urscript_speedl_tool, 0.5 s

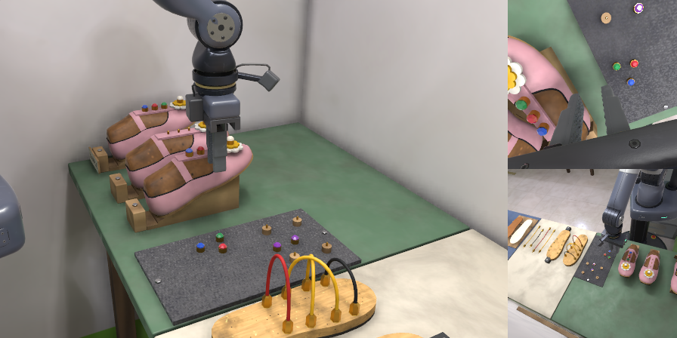R -52 371 784, 1 100 1, 33 1 -95, 24. Camera 508, 1 44 90, 100 -2 0

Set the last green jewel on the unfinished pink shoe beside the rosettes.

speedl(in_tool([-0.013, 0.078, 0.164, -0.01, 0.00, 0.20]), a=5)
rq_move(200)
